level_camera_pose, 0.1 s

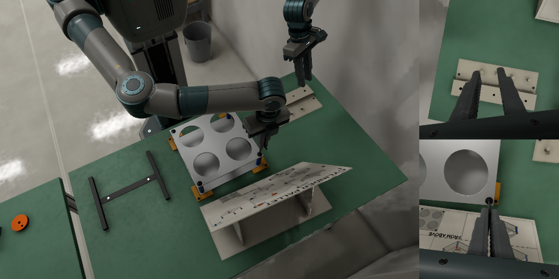R 111 843 443, 1 100 -2, 92 0 39, 4. L 279 812 678, 23 94 -25, -72 0 -70, 29. Base. Camera 1013, -7 87 48, 100 7 0
R528711361501600498592500539004 L570703419523594475428500430029 B500500500

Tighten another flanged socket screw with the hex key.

R527711361500600499600500503000
